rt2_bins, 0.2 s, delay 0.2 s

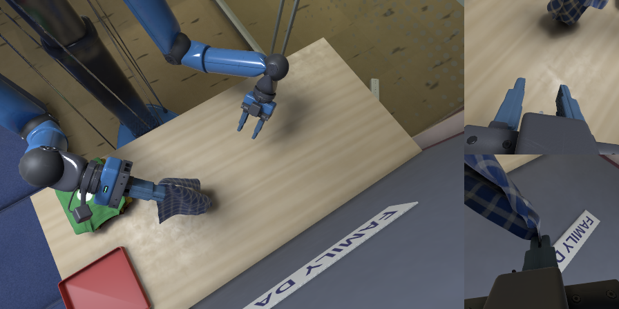R 562 32 418, 61 65 -45, -31 72 62, 2. L 473 344 194, 30 -57 -77, -89 -46 0, 45. Base. Camera 721 128 993, -25 15 -96, 54 84 0

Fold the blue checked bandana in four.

0 128 126 136 130 123 131 255 128 128 128 128 128 128 134 128 128 128
